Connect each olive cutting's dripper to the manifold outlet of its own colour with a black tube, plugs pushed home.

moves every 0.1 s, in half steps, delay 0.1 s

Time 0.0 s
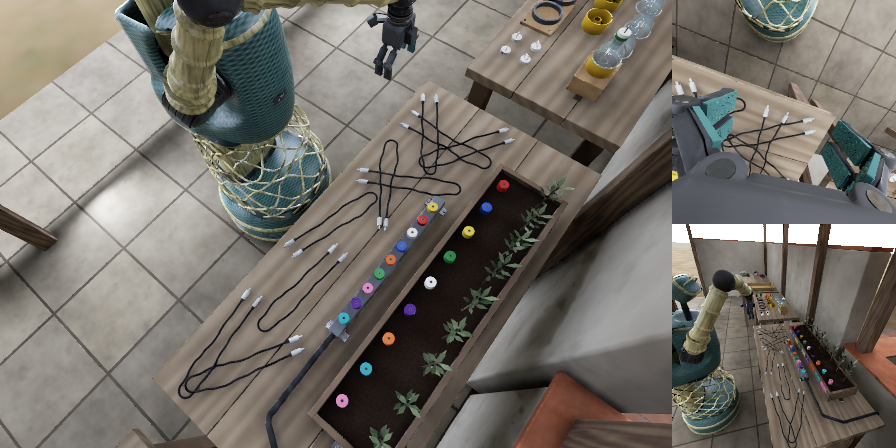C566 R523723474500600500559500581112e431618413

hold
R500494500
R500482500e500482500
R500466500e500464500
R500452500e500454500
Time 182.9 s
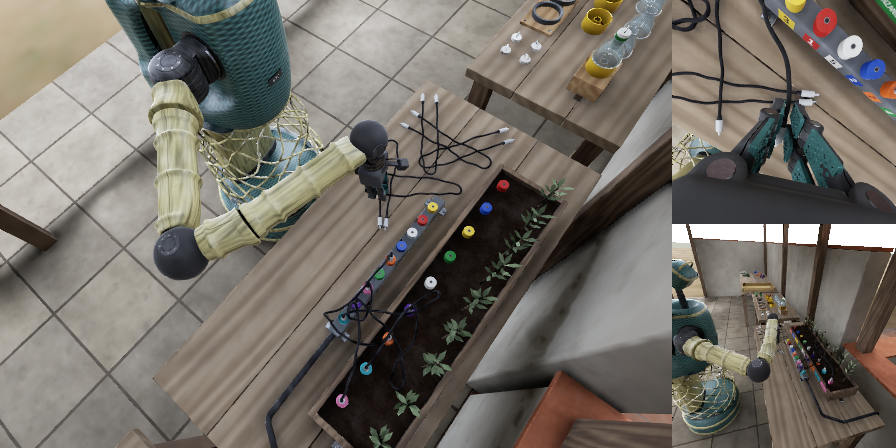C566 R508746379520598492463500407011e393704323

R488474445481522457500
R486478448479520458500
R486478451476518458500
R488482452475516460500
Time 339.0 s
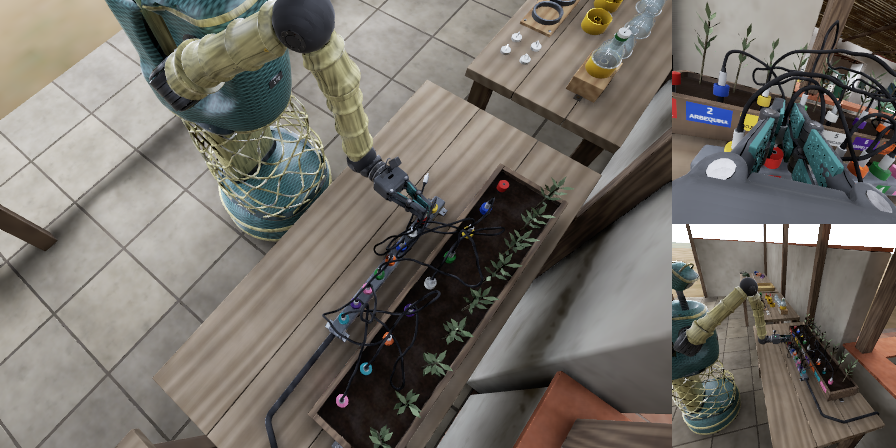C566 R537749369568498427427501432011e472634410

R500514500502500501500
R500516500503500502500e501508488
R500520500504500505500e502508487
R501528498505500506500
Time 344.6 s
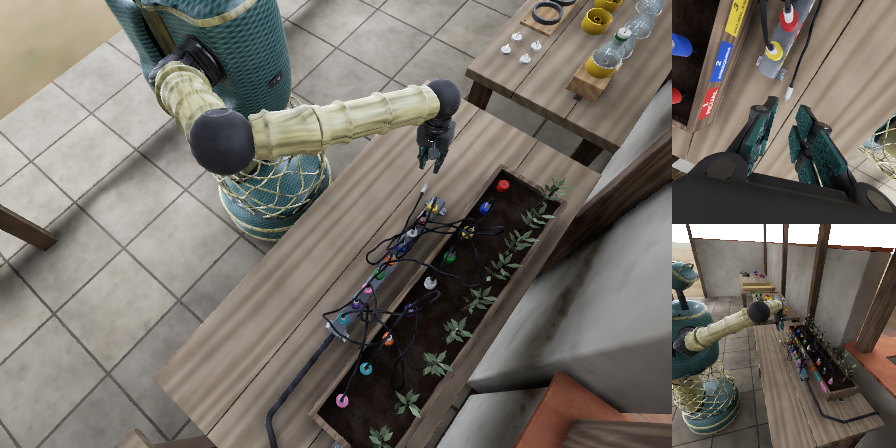C566 R545738399508600495411509545026e435648355

R500502497503498502500
R496506495504496505500
R496514492506492512500
R495524489510492514500
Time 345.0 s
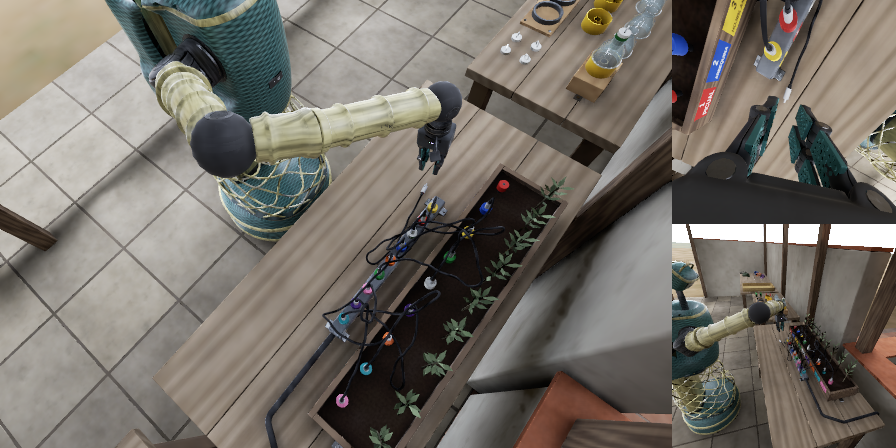C566 R544739398503600498409504542026e436650354

R494546481507498507500e504538481
R491566474504506498500e493538475
R492566477497508490500e493524483
R495558487491508489500e496508492
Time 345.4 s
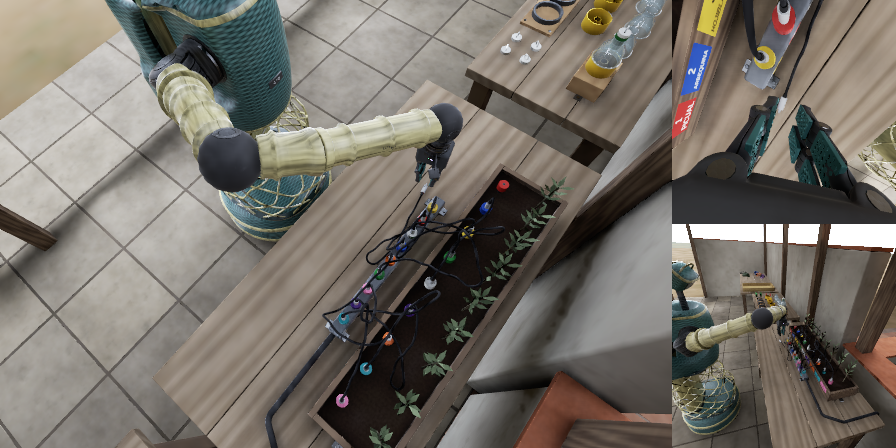C566 R543751393503600501410502544026e436657350

R498546496490506490500e503502500
R498536499
R500524497497500498500
R500514497
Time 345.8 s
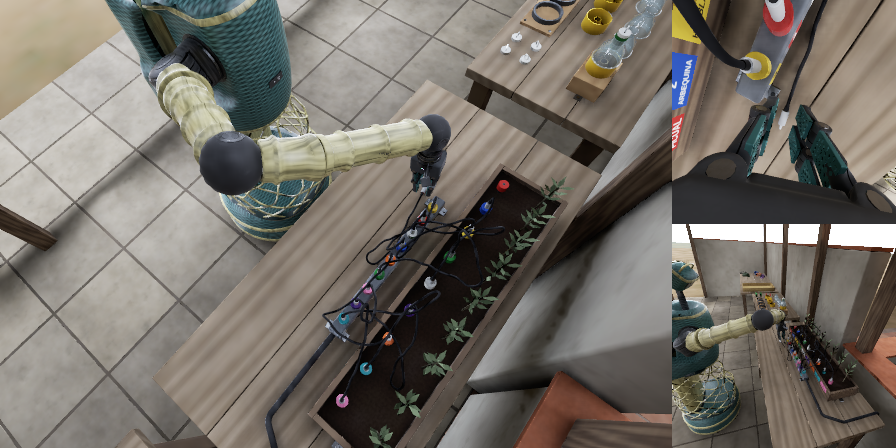C566 R543760393507600496411508546026e437658350

hold
R500502503
hold
hold
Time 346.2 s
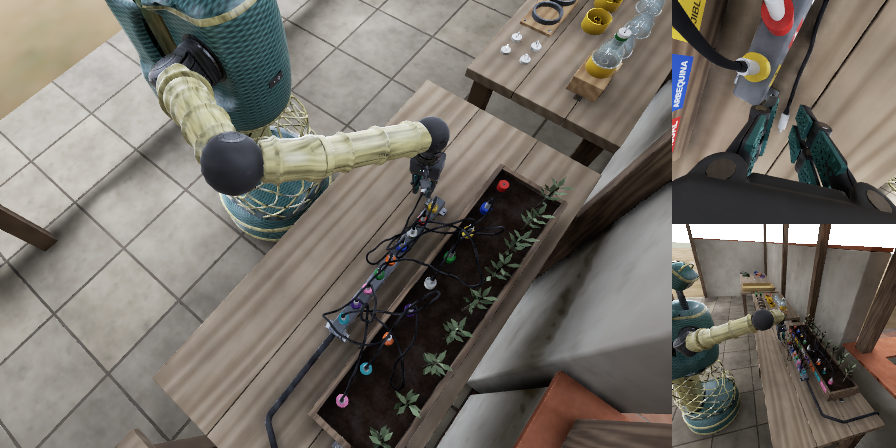C566 R543761393507600496411508546026e437658350

hold
R496504502500500500493
R496510502
R496520502501502498500
R496526502
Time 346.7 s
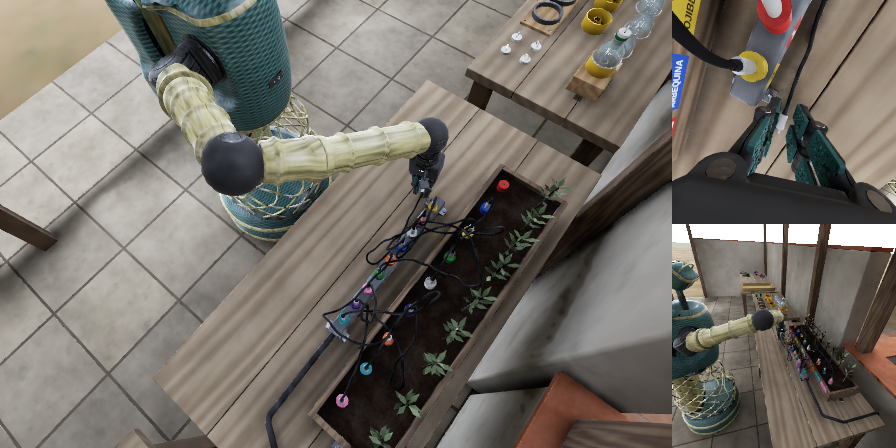C566 R542762393507600496412509546019e437659349

R496530502
R500528500e507516497
R502522501e507516497
R502514501e504510498
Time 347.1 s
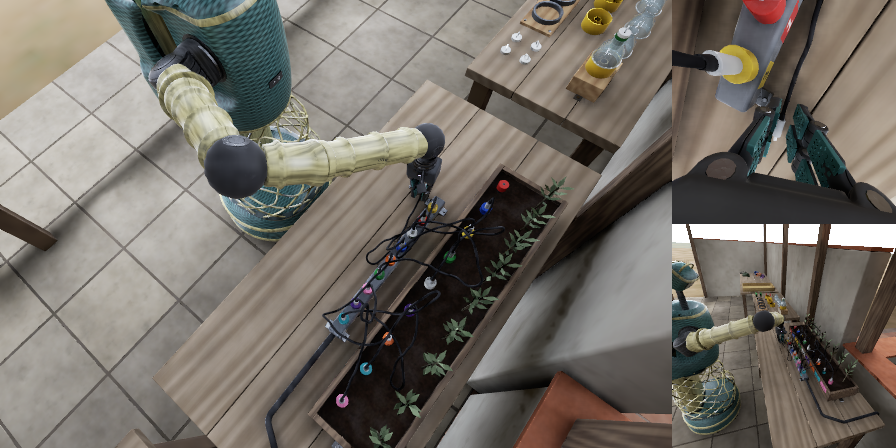C566 R542769393508600496412509547019e438662349

R500506500
R500504500
hold
hold
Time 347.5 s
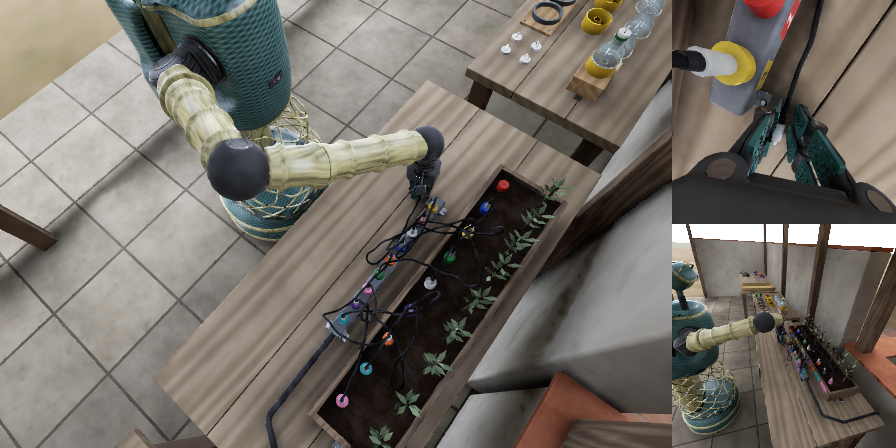C566 R542770393508600496412509547019e439662349

hold
R500502500500500500481
hold
hold
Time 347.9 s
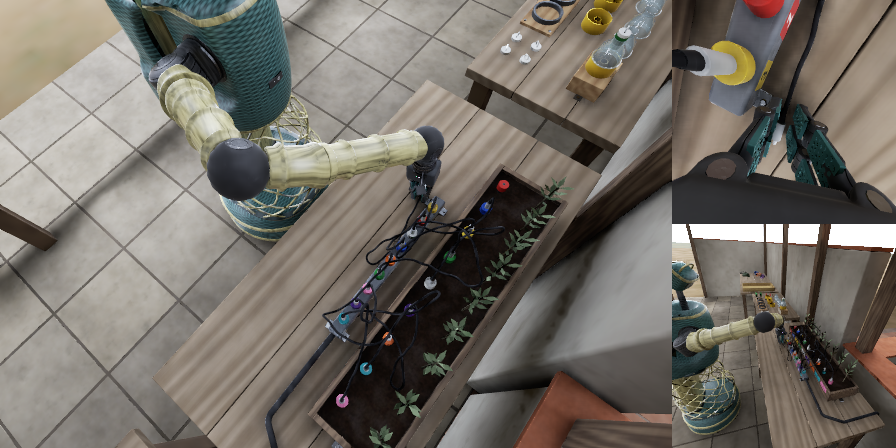C566 R542770393508600496412509547012e439662349

hold
hold
hold
R502488501
R502472501
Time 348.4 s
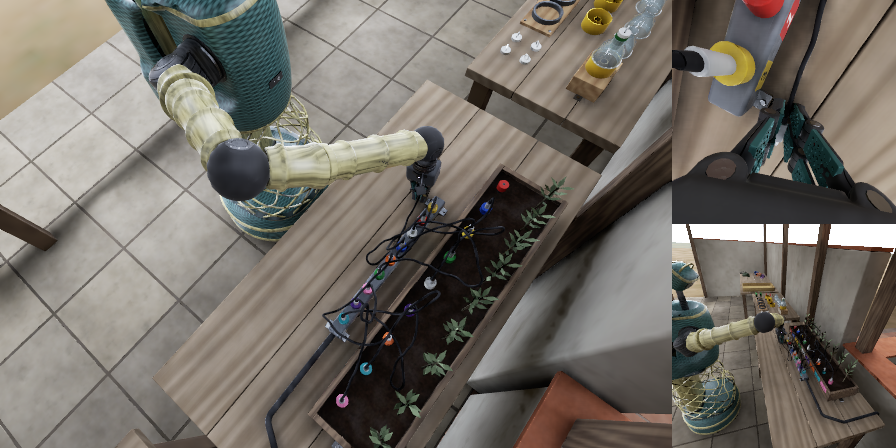C566 R542769393508600496412509547011e438662349

R504448505
R506428509496500499500e491464513
R513414517481498499500e508440537
R518410523464496499500e527416569
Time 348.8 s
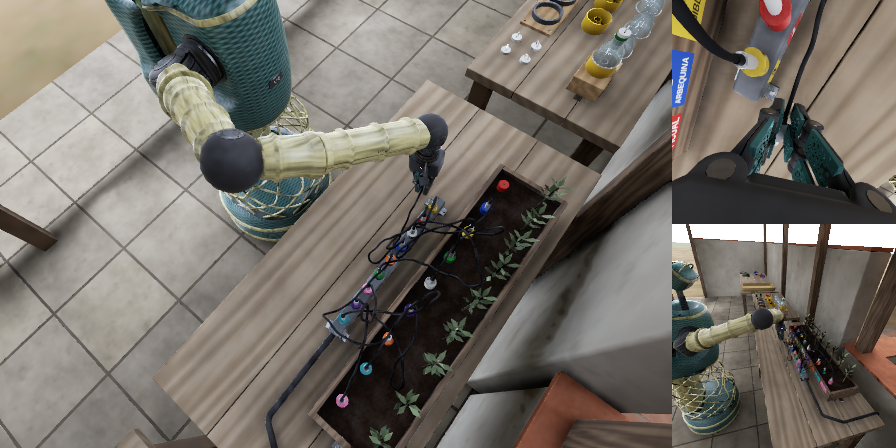C566 R543755395509599491412512546011e437653353

R523424526452492495500e539410590
R523442524449490493500e543416597
R520456517447488492500e542426599
R521462515447484492500e542436599
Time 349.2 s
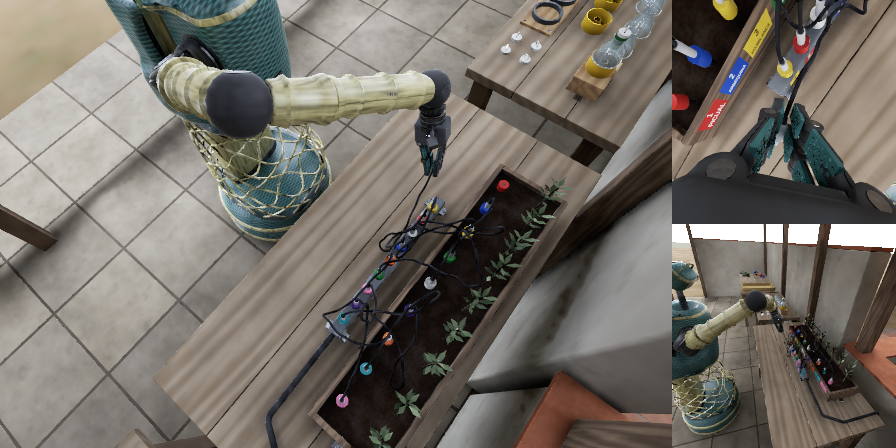C566 R548741399515589457410531531011e446635372

R524466515447480492500e541446598
R524468515447480492500e539454597
R523472512449478493500e536464594
R525476510450476494500e534470590
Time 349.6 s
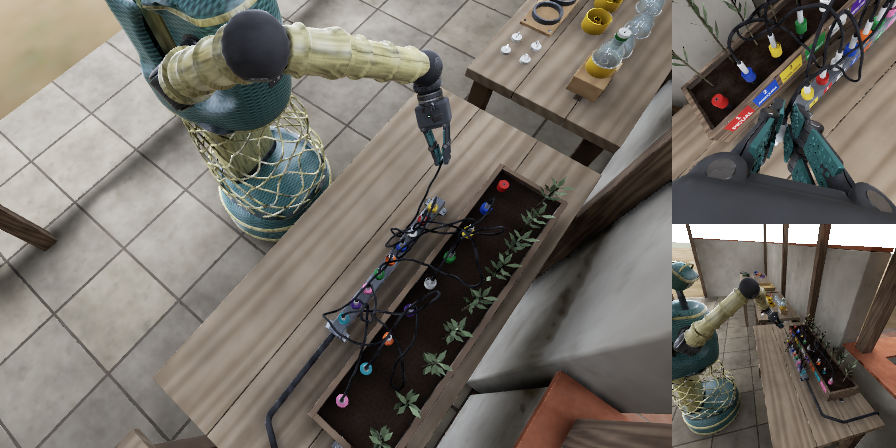C566 R553734402529565430410543503011e454625393

R526476511450474494500e534476586
R526478511452472495500e531482581
R529480508452470498500e528488577
R531480505453470501500e526494570
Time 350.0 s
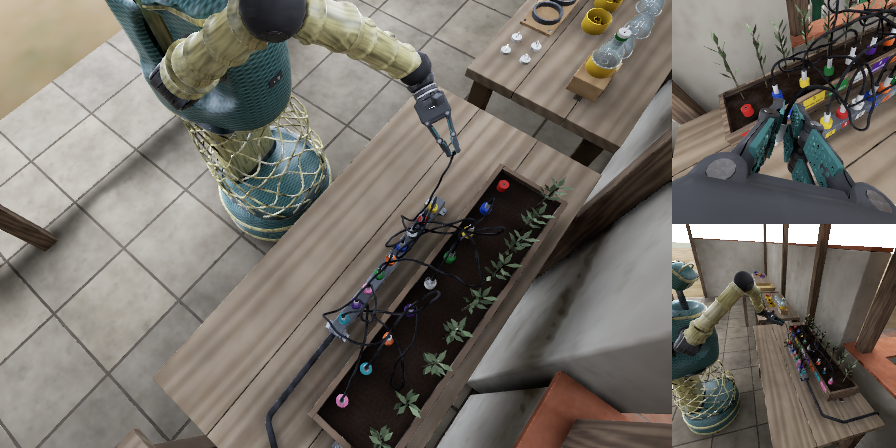C566 R559729404546536419414541469011e460621410

R532482503454468502500e525498565
R535486503454468502500e524502559
R538488498455468505500e523504554
R545492493457468509500e523508546
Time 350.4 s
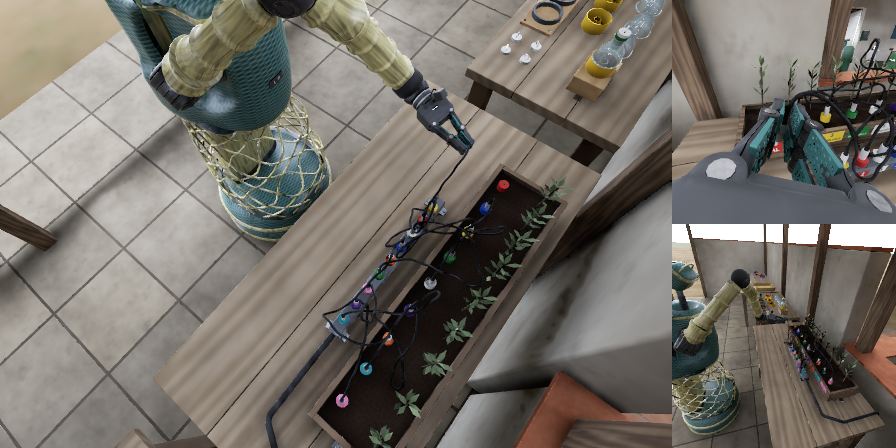C566 R567726404564510424424523439011e465622423

R560498481460470511500e527520524
R573506471465474512500e529540474
R577520457478484506500e531552451
R571530450493494503500e532554459
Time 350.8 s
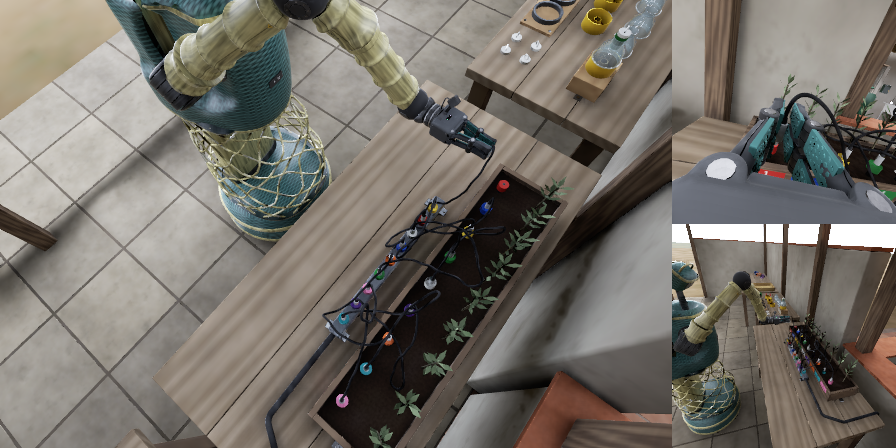C566 R582727398577498436436501423011e472629421

R556528459e529546474
R542522469e521536481
R526518477
R516514484
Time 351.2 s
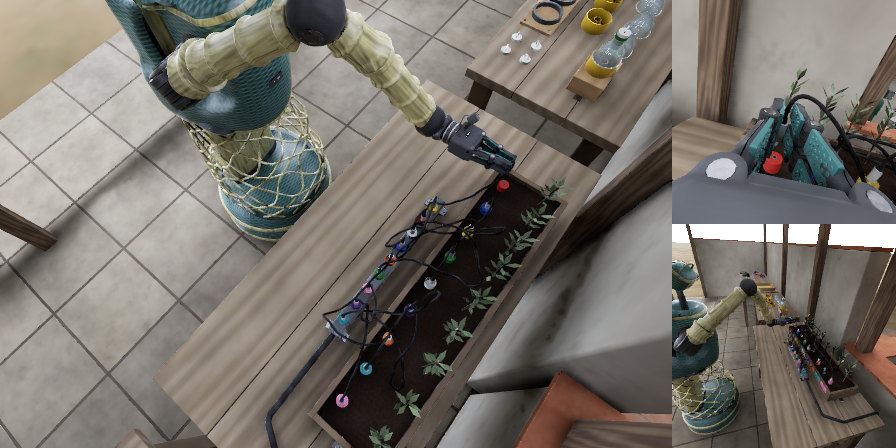C566 R592733391577498436436500423011e477637417

R509506491
R504502498
R501500498
hold
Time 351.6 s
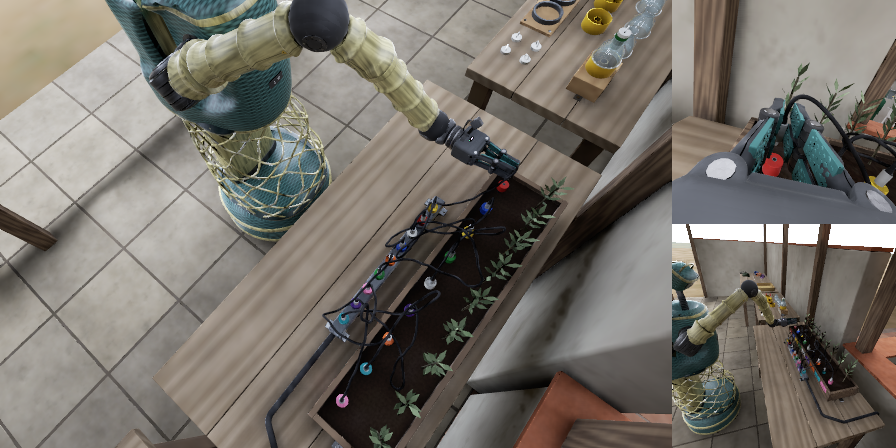C566 R593734389577498436436500423011e477638417

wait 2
R498504499
R498510496
R498516496
R498520496
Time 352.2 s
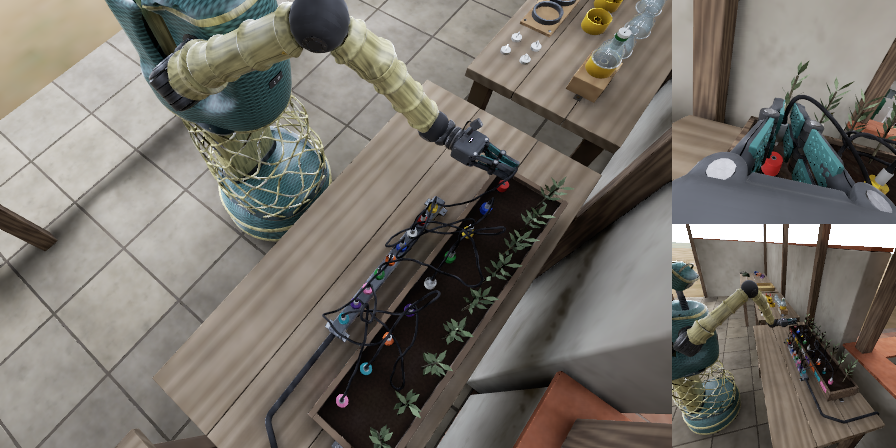C566 R593735389577498436436500423011e478639416

R498522499
R500520500
R500514500e506512492
R500512500
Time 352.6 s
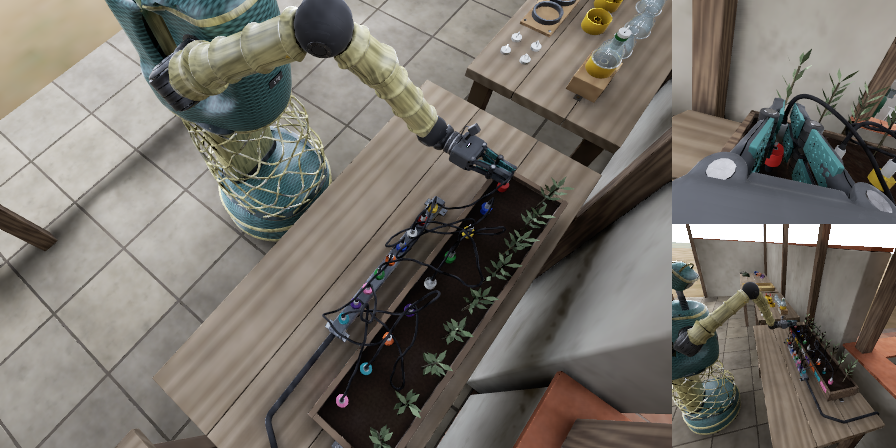C566 R592740388577498436436500423011e480642416

R498514499
R500516500502500501500
R502518501
R503518500502500504500
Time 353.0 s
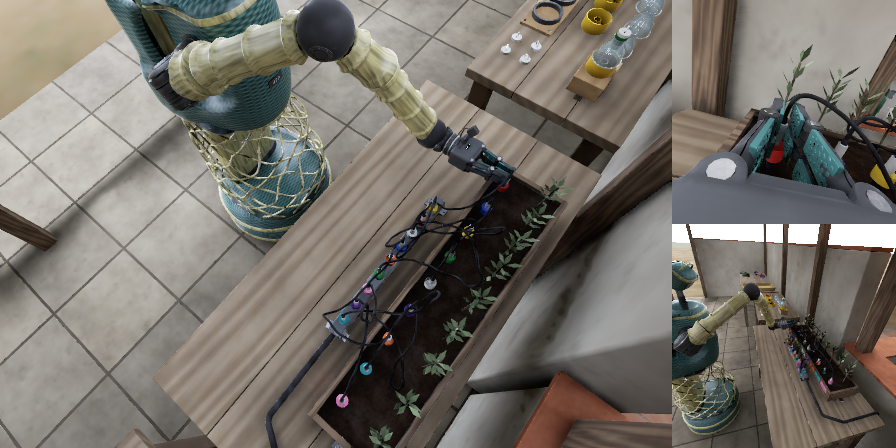C566 R592741388577497436436501423011e481644415

hold
hold
R503528500504498505500
R503538500507498507500
